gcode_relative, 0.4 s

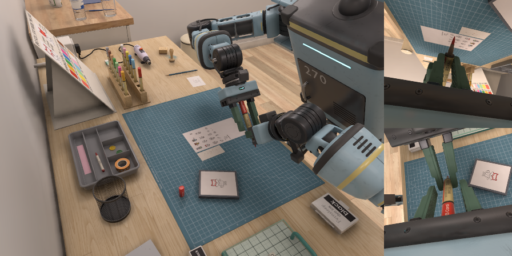R 409 4 151, 1 71 -71, 100 -1 1, 42. L 408 26 136, 0 -71 -71, 100 0 0, 14. Base. Camera 829 465 652, -34 -68 -65, -90 44 1

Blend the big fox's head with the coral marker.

T1 G91 G1 X-1.0 Y-0.1 Z-0.1 A0.0 B0.2 C-0.1 S0.0
T2 G91 G1 X0.0 Y0.0 Z0.0 A0.0 B0.0 C0.0 S0.0
